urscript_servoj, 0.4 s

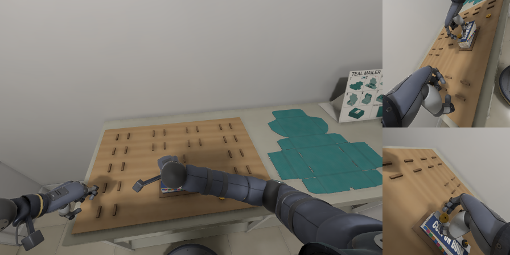R joints 34 13 -70 110 5 -89 59, 426 50 952, 0 0 -100, 97 25 0, 35, tips 15 22 124, 24 71 125, 6 72 125, -10 40 63, -22 40 56. L joints 68 96 -106 130 66 -24 0, 339 319 986, 0 0 -100, -77 64 0, 18, tips 17 -24 106, 17 -70 108, 6 -44 74, -10 -41 66, -21 -39 60. Torso joints 839. Base. Camera 129 -11 1550, 67 -9 -73, -13 -99 0
servoj([0.5890, 0.2323, -1.2236, 1.9242, 0.0888, -1.5512, 1.0329]) # right
rq_move(162) # right
set_thumb([0.015, 0.022, 0.124]) # right
set_index([0.024, 0.071, 0.125]) # right
set_middle([0.006, 0.072, 0.125]) # right
set_ring([-0.010, 0.040, 0.063]) # right
set_little([-0.022, 0.040, 0.056]) # right
servoj([1.1879, 1.6757, -1.8435, 2.2675, 1.1446, -0.4106, 0.0013]) # left
rq_move(207) # left
set_thumb([0.017, -0.024, 0.106]) # left
set_index([0.017, -0.070, 0.108]) # left
set_middle([0.006, -0.044, 0.074]) # left
set_ring([-0.010, -0.041, 0.066]) # left
set_little([-0.021, -0.039, 0.060]) # left
set_torso([0.839])
set_base([0.000, 0.000, 0.0000])

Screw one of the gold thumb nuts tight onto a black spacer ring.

servoj([0.8187, 0.4307, -1.3159, 1.8611, 0.7668, -1.0298, 0.2178]) # right
set_thumb([0.015, 0.021, 0.124]) # right
set_index([0.024, 0.072, 0.125]) # right
set_ring([-0.010, 0.040, 0.066]) # right
set_little([-0.021, 0.039, 0.059]) # right
servoj([1.1884, 1.6757, -1.8429, 2.2681, 1.1439, -0.4122, 0.0024]) # left
set_middle([0.007, -0.044, 0.074]) # left
set_ring([-0.010, -0.040, 0.066]) # left
set_base([0.000, 0.000, 0.0002])
